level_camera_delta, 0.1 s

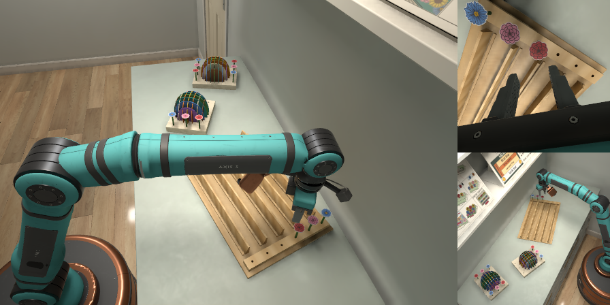R 199 652 429, -1 100 1, -29 1 -96, 40. Base. Camera 792, 1 71 70, 100 -2 0

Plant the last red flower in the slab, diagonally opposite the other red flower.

R513525484499498499500 B500500500
